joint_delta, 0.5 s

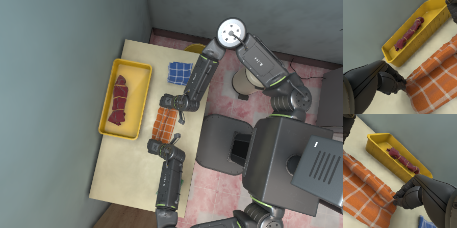R joints 103 34 -127 118 45 -60 102, 496 -108 57, -3 0 -100, 100 1 -3, 0, tips 12 33 105, 18 41 105, 4 42 106, -11 38 102, -23 40 92. L joints 103 29 -126 116 47 -62 105, 496 81 57, -4 0 -100, -100 -1 4, 0, tips 13 -37 105, 19 -44 106, 6 -42 105, -10 -38 102, -23 -40 92. Torso joints 665. Base. Camera 443 -5 995, 2 -7 -100, -96 -27 0

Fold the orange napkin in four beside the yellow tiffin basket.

R535529511602477431543500t505533483i498482491m500490495r500500500l500500500 L545515503603482435559500t504469483i496519491m498509495r500500500l499500500 T499 B500500500
